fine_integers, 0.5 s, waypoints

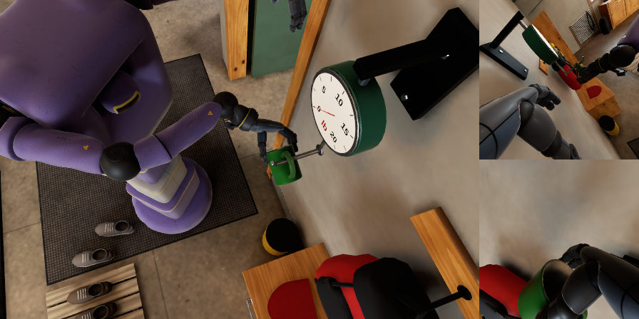R 649 45 810, 71 -57 -42, 62 79 -4, 72, tips 18 -6 105, 26 81 107, 7 81 107. L 516 323 1006, 0 1 -100, -82 57 1, 83, tips 17 11 104, 26 -92 107, 7 -92 107. Camera 686 -290 1558, -16 33 -93, 90 44 0
64897,4496,80967,6394,19283,-4607,7170,1765,-641,10460,2632,8085,10741,718,8091,10741,51582,32336,100612,-14566,27796,127,8260,1676,1077,10425,2632,-9176,10656,718,-9176,10656

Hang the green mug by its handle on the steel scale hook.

64851,4413,80893,6387,19250,-4625,5779,1615,-92,10560,2632,7535,10741,718,7791,10741,51571,32329,100621,-14565,27792,127,8260,1674,1076,10425,2632,-9175,10657,718,-9175,10657
